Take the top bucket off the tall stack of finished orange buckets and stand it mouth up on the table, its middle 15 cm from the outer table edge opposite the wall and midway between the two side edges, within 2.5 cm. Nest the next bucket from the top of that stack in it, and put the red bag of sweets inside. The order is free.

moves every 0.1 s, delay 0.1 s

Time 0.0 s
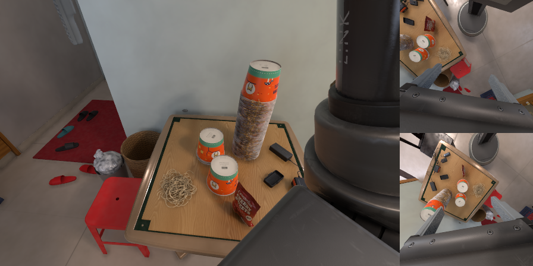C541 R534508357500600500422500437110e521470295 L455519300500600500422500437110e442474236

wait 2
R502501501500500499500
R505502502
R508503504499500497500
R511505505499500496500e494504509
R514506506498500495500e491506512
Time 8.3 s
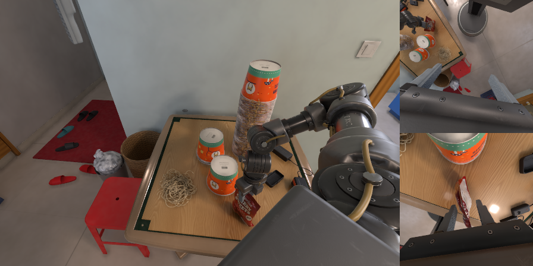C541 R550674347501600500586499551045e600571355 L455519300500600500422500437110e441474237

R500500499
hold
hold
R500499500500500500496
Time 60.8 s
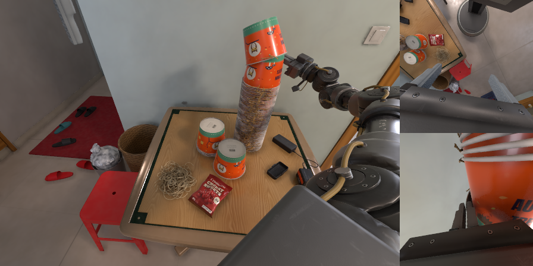C541 R588571457437482576422514439004e616567344 L455519300500600500422500437110e441474236

hold
hold
hold
R500499499500500500504
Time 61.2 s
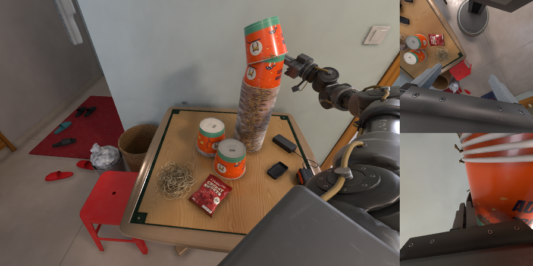C541 R588571456437482576422514439003e616567344 L455519300500600500422500437110e441474236

hold
hold
R499499500
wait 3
R500497499
R500494499
R500489499
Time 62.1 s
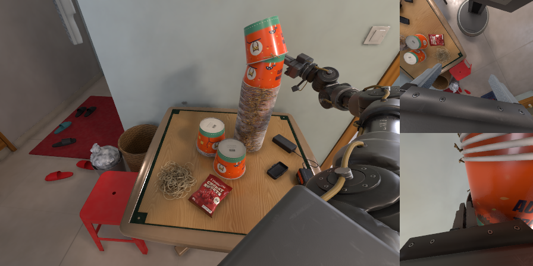C541 R587571457437482576422514439003e616566344 L455519300500600500422500437110e442474236

R499488499
R500491499
R500496499
hold
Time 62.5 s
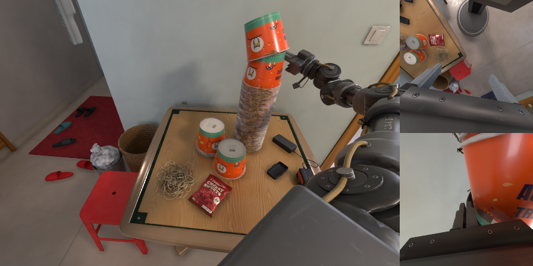C541 R587567457437482576422514439003e617564342 L455519300500600500422500437110e441474237

hold
hold
R500476500
R500452499
R504436494
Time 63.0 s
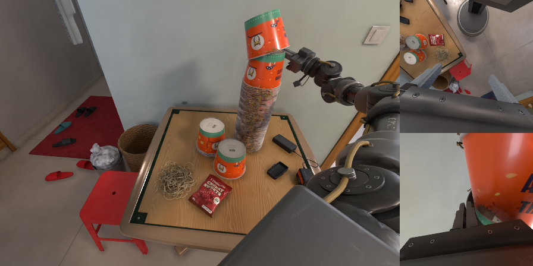C542 R588563457437482576422514439003e618563342 L455519300500600500422500437110e441474236

R507441485501499499500
R516451473501499498500
R522465464502499496500
R525474462505498490500
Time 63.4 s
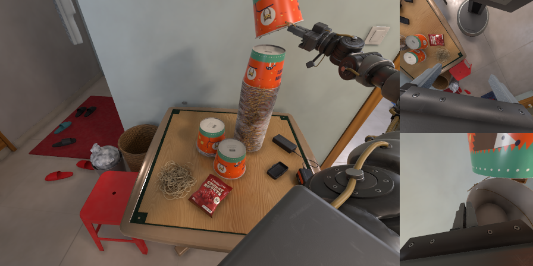C541 R592542450437483575423516439003e625554334 L455519300500600500422500437110e442474237

R523478466508496485500
R518480471510494482500
R515482473511494482500
R511484475511494482500
